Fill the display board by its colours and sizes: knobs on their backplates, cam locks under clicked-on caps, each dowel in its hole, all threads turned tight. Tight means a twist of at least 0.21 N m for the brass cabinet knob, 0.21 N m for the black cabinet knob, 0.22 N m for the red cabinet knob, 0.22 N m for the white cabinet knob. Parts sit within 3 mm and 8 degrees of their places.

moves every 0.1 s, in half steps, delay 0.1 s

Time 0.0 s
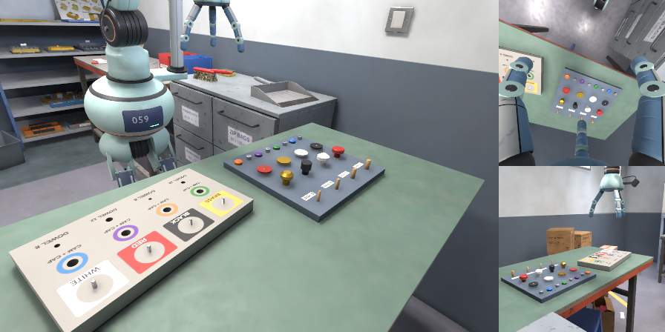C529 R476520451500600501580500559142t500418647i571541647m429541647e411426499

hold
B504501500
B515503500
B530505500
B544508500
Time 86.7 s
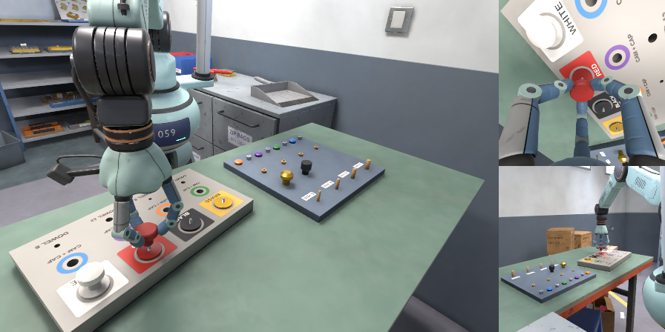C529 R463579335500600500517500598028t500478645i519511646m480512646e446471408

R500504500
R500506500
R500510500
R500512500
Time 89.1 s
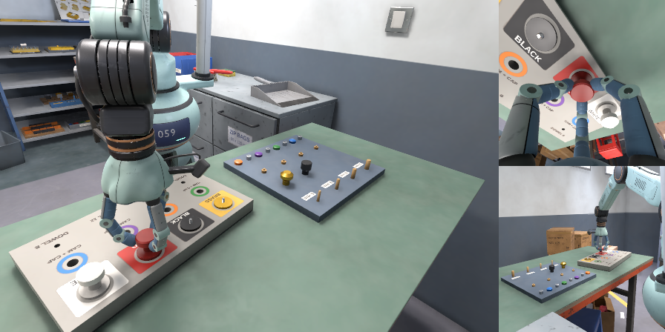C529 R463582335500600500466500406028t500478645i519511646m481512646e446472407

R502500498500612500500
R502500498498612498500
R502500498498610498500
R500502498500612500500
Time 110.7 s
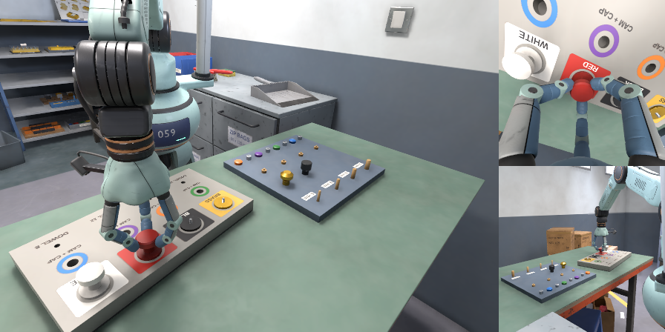C529 R463582335500600500574500567028t500479646i520511645m481512646e446472407

R502498500500610500500
R502498500500610500500
R502500500498612498500
R502500500498612498500
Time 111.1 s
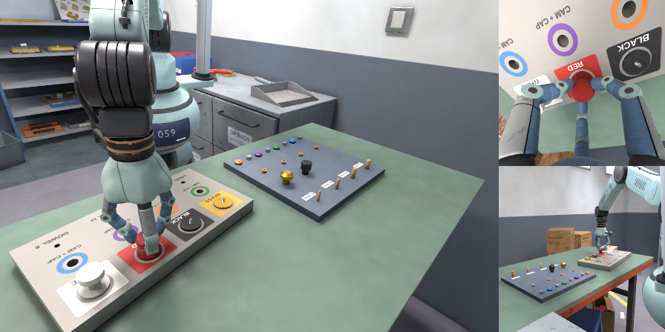C529 R463582335500600500599500489028t500479645i520511645m481512645e446473407

R502500500500610500500
R502500500500612500500
R500500500500610498500
R500500498500610498500
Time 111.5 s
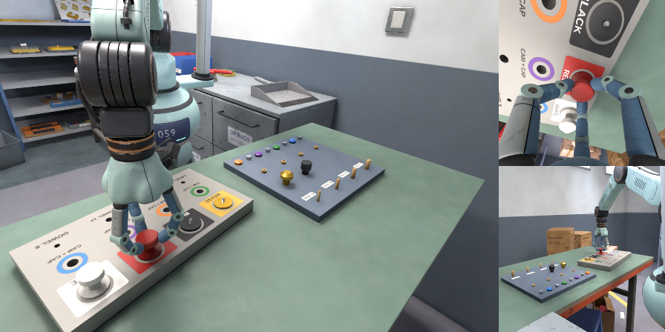C529 R463582336500600500557500418028t500479645i519511645m480512646e446472407

R500500498500610500500
R500500498498612500500
R500500498498612500500
R500500498500610498500
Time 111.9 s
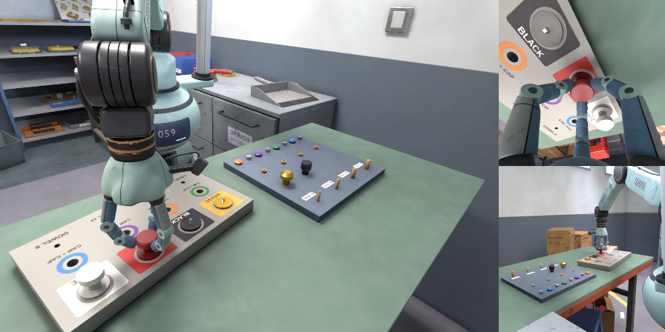C529 R463583335500600500477500403028t500479645i520511645m481512646e446472407

R500500498500610498500
R500500498498612500500
R498500500498612500500
R498500500500610498500
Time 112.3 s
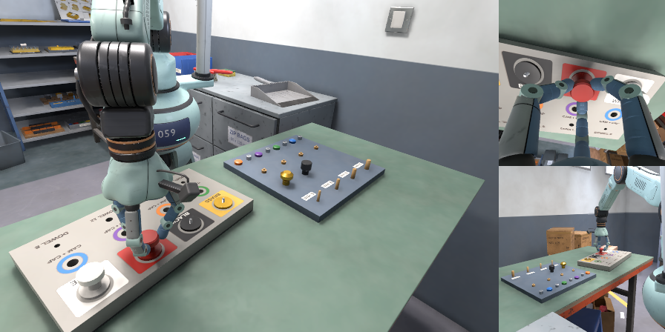C529 R463583335500600500417500444028t500479645i520511645m481512645e446473407

R498500500500612498500
R498500500500606500500
R498500500500594500500
R498500500500566500500
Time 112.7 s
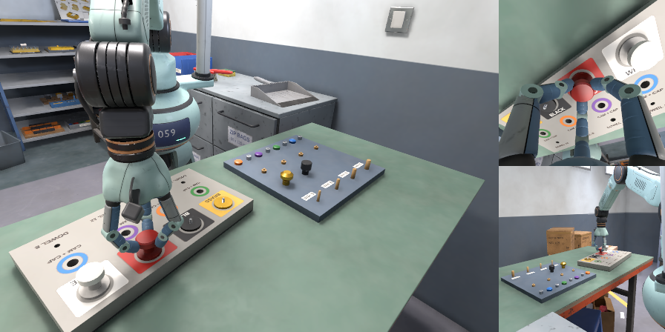C529 R463583335500600500405500530028t500479645i520511645m481512645e446473406

R498500500500532500500
hold
hold
Rt500528484i466482475m534480475
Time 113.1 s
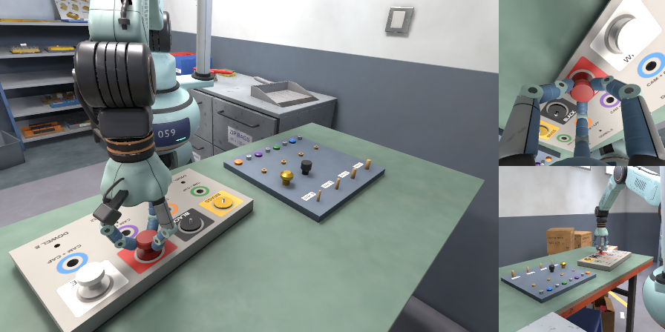C529 R463583335500600500414500551028t500479645i520511645m481512645e446473406

R498498502t500510496i487493494m513492494
Rt500499500i501500500m499500500
R500498500500492500500t500497500i502501500m498502500
R500500500500464500500t500496500i503502500m496503500
R500500500500432502500m498502500
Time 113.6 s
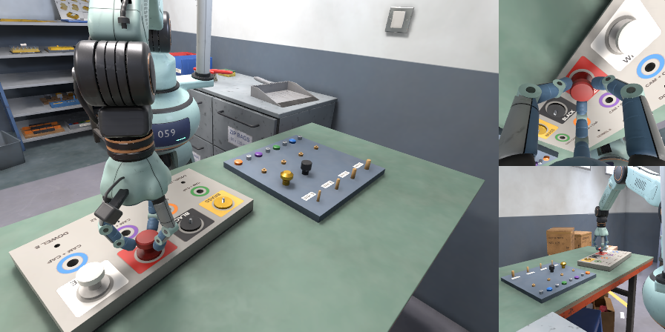C529 R463582335500600500411500545034t500475646i522512646m478513646e446472407

R500500500500408502500
R500500500500394500500t500498500i502501500m499501500
R500500500500390500500t500498500i502502500m498501500
R500500500500388500500t500498500
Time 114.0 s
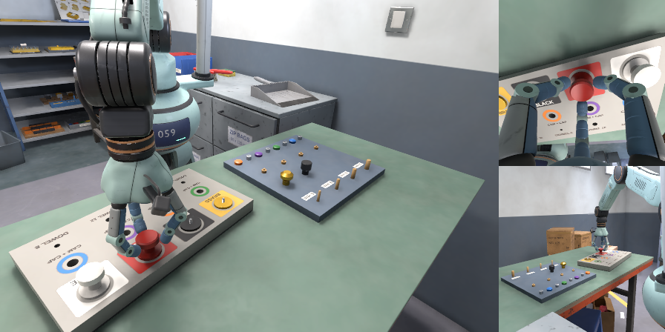C529 R463582335500600500403500476039t500472646i524513646m476514646e446472407

R500500500500390500500i501501501
R500500500500390500500
R500500500500388502500
R500500500500390502500
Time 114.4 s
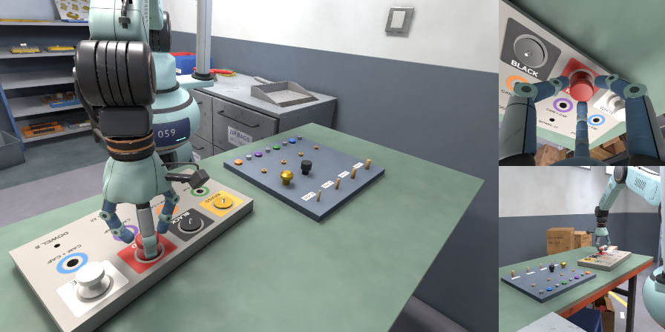C529 R463582335500600500454500411043t500471646i526515647m475515646e446472407

R500500500500390500500
R500500500502390500500
R500500500502390502500
R500500500500390502500
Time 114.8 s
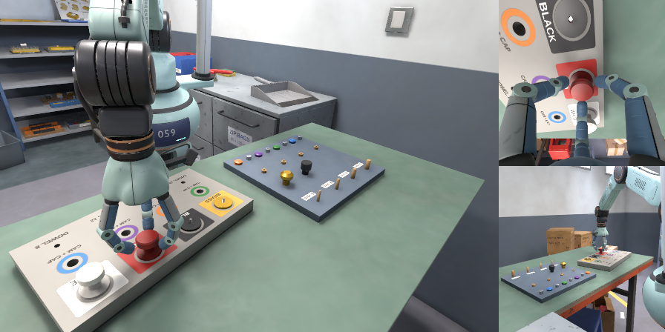C529 R463582335500600500535500406043t500471646i526515647m475515646e446472407

R500500500500390500500
R500500500500390500500
R500500500500390500500
R500500500500388502500
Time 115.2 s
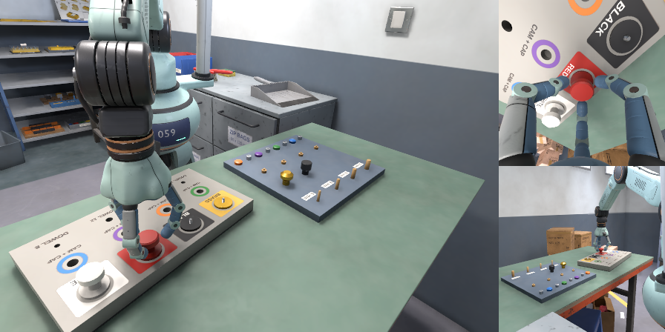C529 R463582335500600500593500464043t500471646i526515647m475515646e446472407

R500500500500390502500
R500500500500390500500
R500500500500390500500
R500500500500388500500
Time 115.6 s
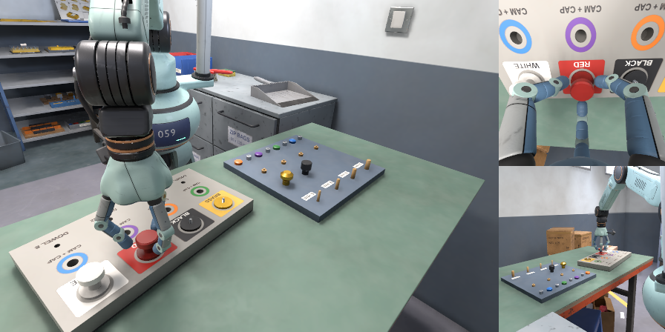C529 R463582335500600500589500545043t500471646i526515647m475515646e446472407

R500500500500388502500
R500500500500390502500
R500500500500402500500
R500500500500418500500
